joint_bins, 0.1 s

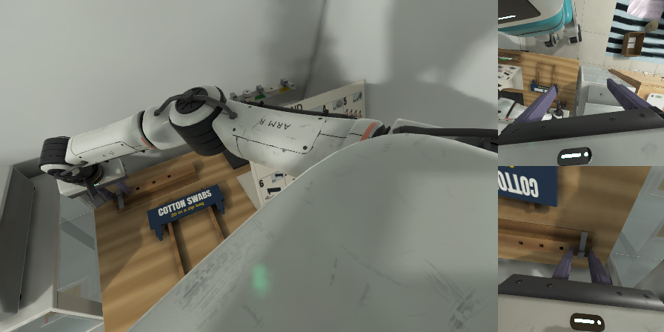R joints 80 -5 -108 40 -103 64 -109, 649 -29 40, 33 -10 -94, 29 96 0, 36. L joints 153 39 -112 104 140 -100 60, 329 175 462, 0 0 -100, 0 100 0, 128. Torso joints 389. Base. Head -46 50. Camera 124 -55 574, 45 -46 -76, -72 -70 0

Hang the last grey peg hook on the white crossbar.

128 128 128 128 128 128 128 0 128 128 128 128 128 128 128 255 128 128 128 128 128 128
